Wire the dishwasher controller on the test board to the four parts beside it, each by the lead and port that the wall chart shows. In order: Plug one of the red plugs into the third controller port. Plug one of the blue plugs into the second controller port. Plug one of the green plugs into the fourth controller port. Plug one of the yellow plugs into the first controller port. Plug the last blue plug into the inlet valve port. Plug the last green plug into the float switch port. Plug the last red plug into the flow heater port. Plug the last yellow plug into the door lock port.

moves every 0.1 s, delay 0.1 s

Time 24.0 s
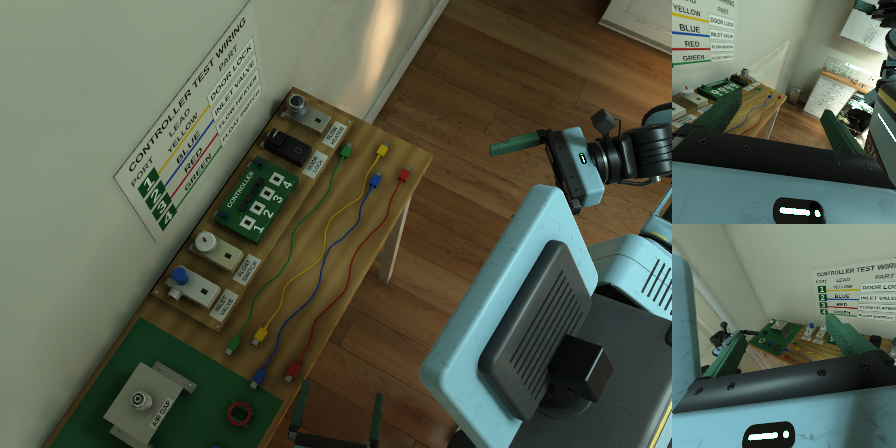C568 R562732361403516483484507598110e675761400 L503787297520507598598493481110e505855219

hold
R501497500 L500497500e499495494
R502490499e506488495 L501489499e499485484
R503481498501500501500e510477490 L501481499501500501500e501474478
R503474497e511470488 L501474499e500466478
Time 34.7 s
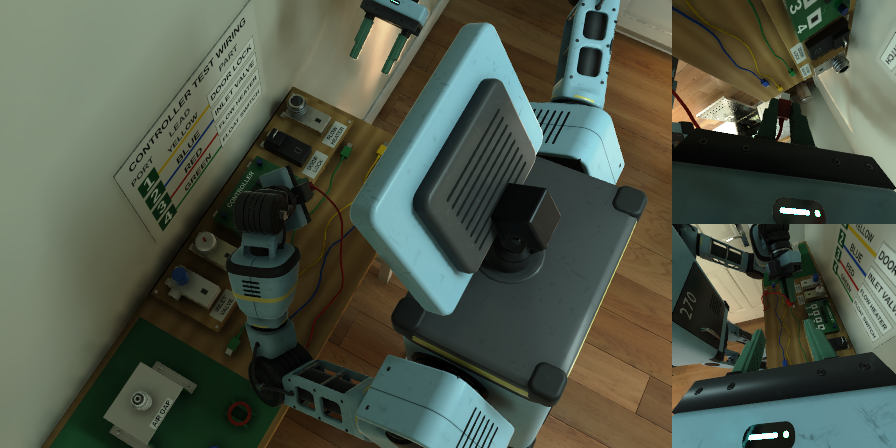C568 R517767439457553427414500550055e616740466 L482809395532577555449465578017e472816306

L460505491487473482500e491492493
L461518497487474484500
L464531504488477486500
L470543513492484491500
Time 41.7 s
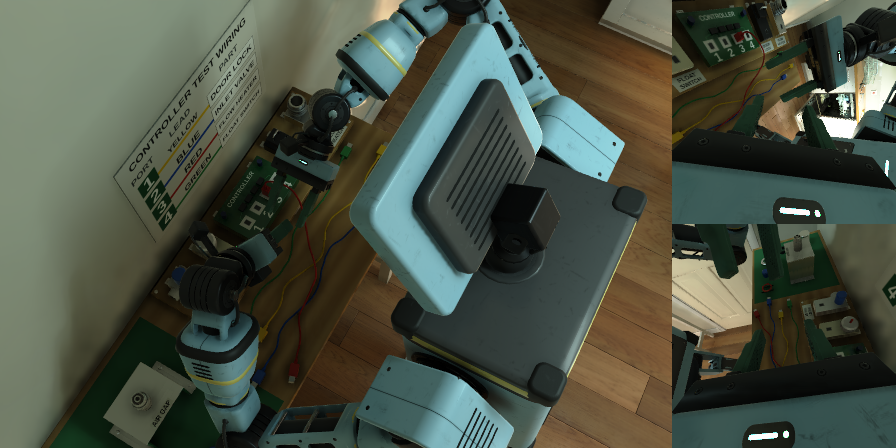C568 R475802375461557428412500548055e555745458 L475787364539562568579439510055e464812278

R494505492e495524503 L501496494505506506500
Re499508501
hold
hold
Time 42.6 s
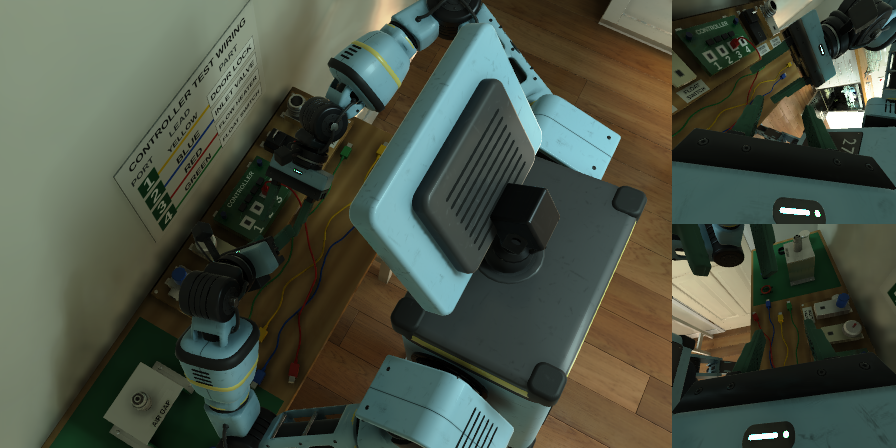C568 R474802376460558429413499549055e555750459 L475786363540561569581442505055e464812278

R502494525504504500500
R503491532505505500500
R505490537506506499500e524478506
R507487542507507499500e528475505
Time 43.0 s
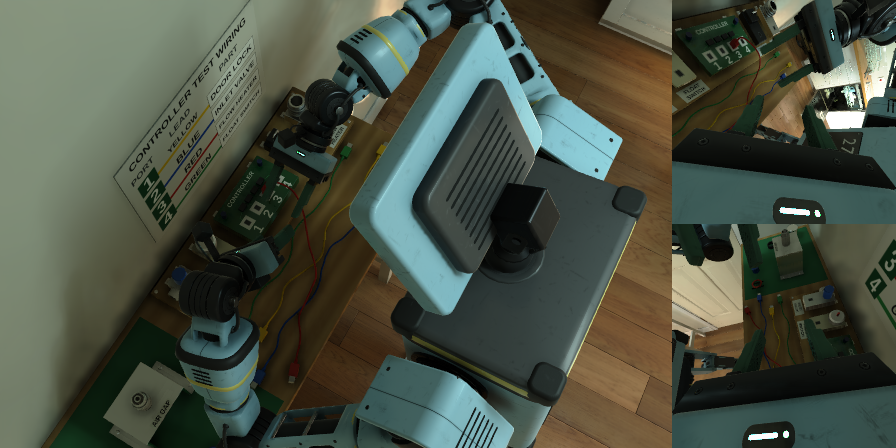C568 R476798389455563437416496555055e563744462 L475786363540561569581442505055e464812278

R509484546506508500500e533478506
R513481549506509500500
R516480549505510499500
R518477549504511500500e543484503
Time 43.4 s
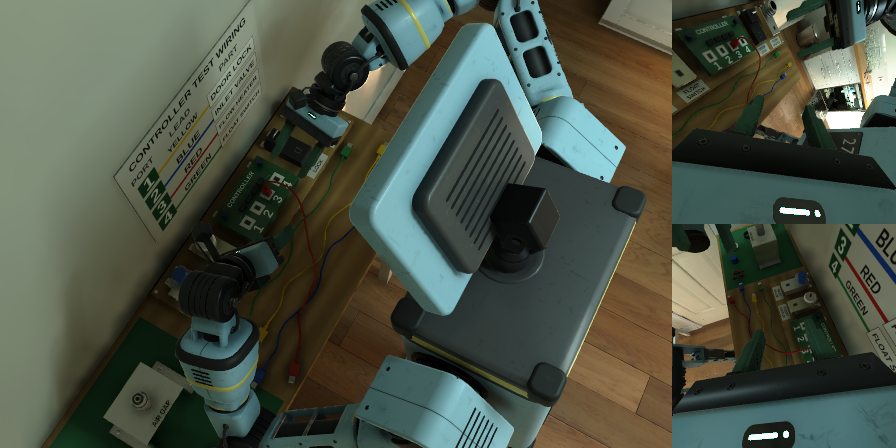C568 R480792407449568447423491563055e579735465 L475786363540561569581442505055e464812278

R522477547503511500500e546487502
R524476543502511501500e546492501
R526478540500511501500e545498501
R527478536498510501500e545501499 Le500499500
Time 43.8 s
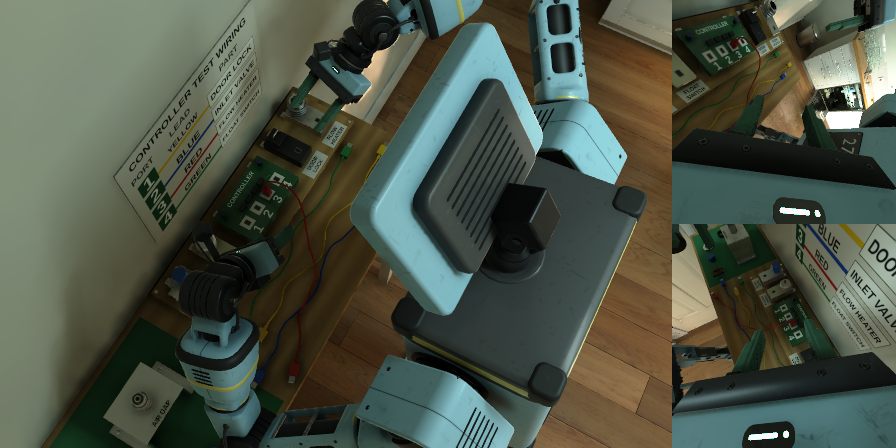C568 R491781428439568459436489576055e599732465 L475786363540561569581442505055e464812277

R527481530497509502500e541507498
R526484525496508502500e539511498
R525485519496506502500e535515498
R523486514495505502500e531517498
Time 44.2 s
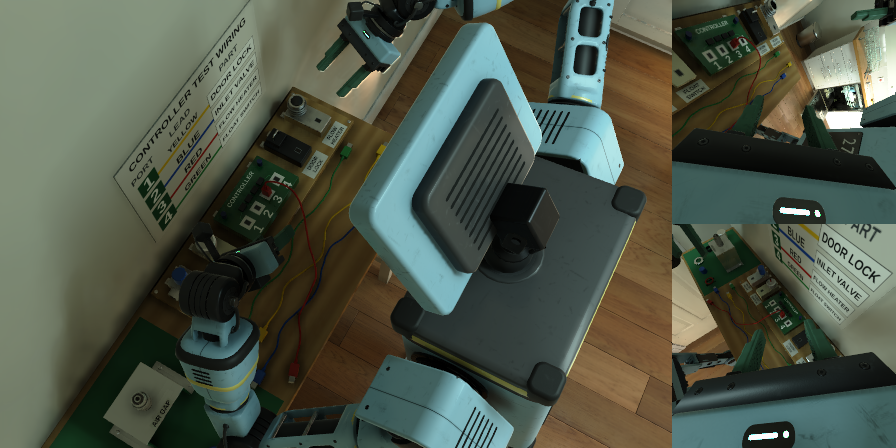C568 R501774438433564463445491583055e617737464 L475786363540561569581442505055e464812278

R520491510495504502500e525517498
R517490507495503503500e523518498
R515493504495502503500e519518498
R512496501495501502500
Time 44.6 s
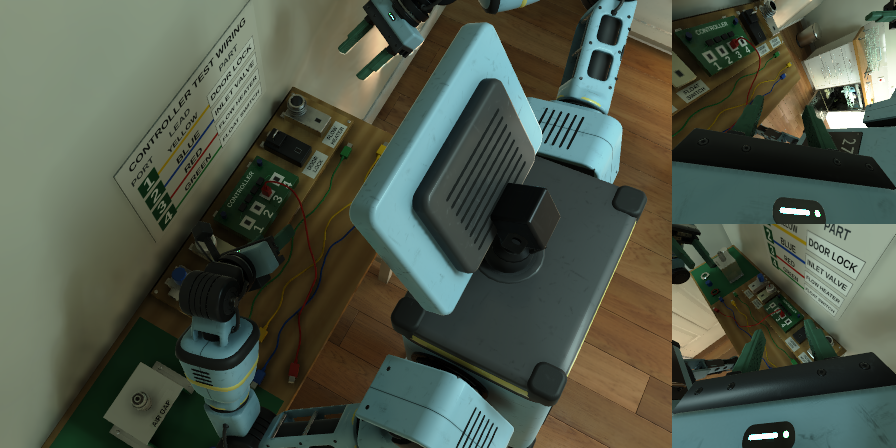C568 R510769442428559462450495587055e627745463 L475786363540561569581442505055e464812277

R509495499496500502500
R507496499496500502500
R505498499497500501500
R503499499498500500500e503503499
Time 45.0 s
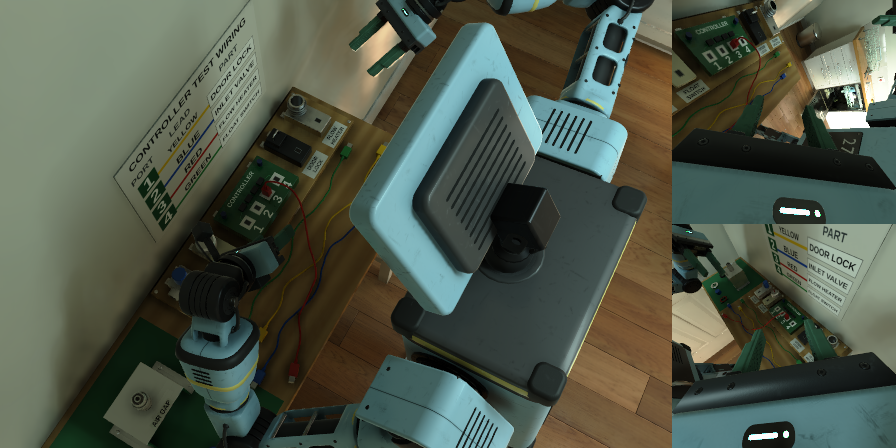C568 R514768442426554459451499587055e630752464 L475786363540561569581442505055e464812278

R502499499e502500499
Re501501500
hold
hold
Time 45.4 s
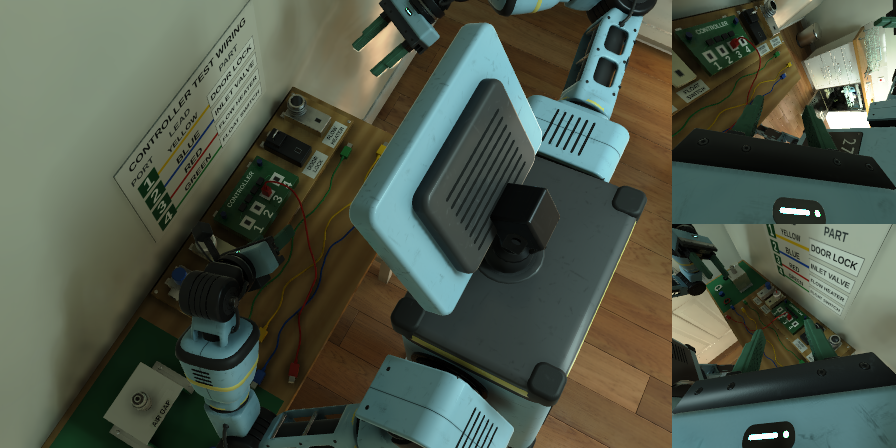C568 R514767441426553458451500587055e630752463 L475786363540561569581442505055e464812278

hold
L507507509501502501500
L516514520502504503500
L525521530504506507500
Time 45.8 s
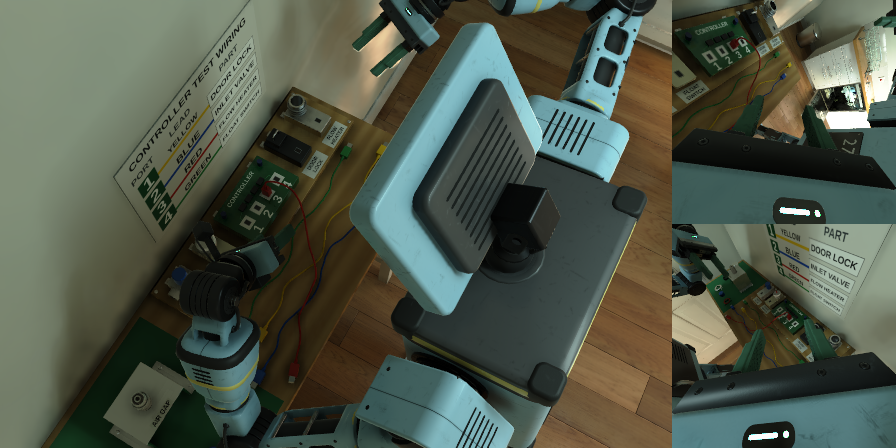C568 R514768441427553458451500587055e630752463 L478789367541561568582443502055e465814280

L530524537505508510500
R500500500 L533527540507510512500
L534528541508512513500
L534529541509513515500e518515526
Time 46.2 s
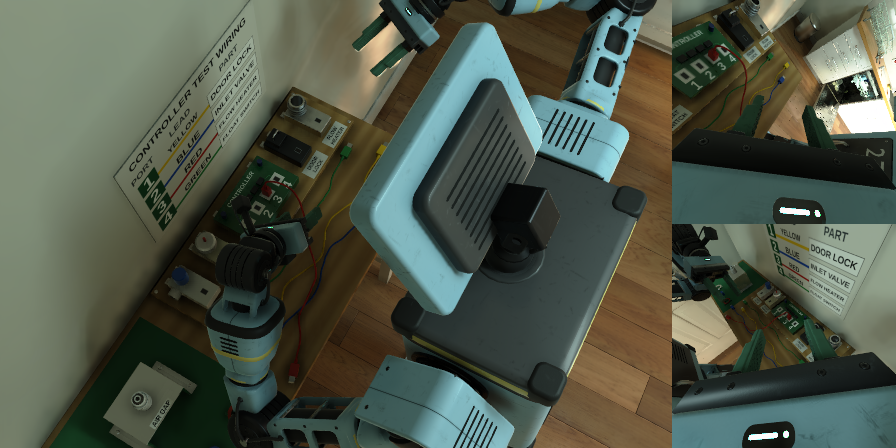C568 R514768441426553458451500587055e630752463 L492800383541561568589458484055e471820290

L533529541509513516500
L533530540509513515500
L533532540509513515500
L531536538509512514500
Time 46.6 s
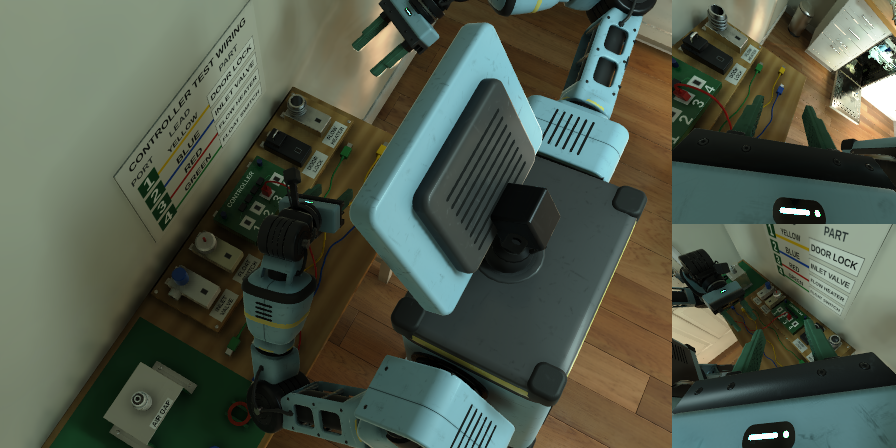C568 R514768441426553458451500587055e630752463 L505811399541561568591479464055e478824301

L529539536508510512500
L526541532505507509500
L523540528503505506500
L517533521
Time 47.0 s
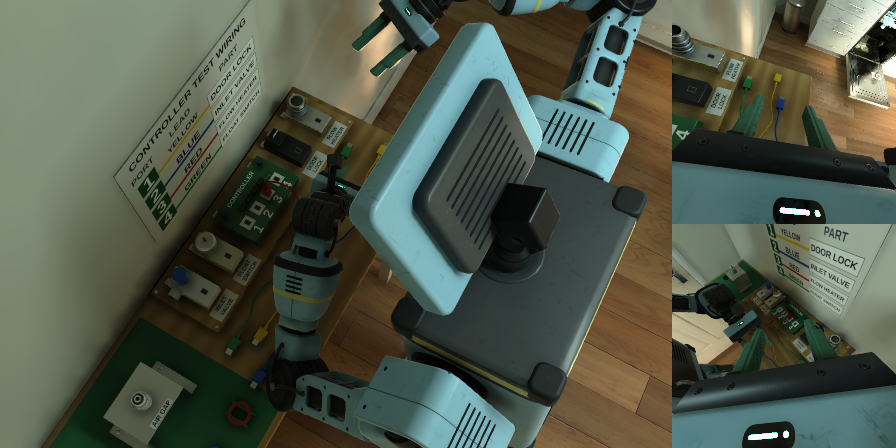C568 R514768441426554458451500587055e630752463 L517828413540561568587498451055e486828307

L512524515501500501500
L505513508
hold
hold
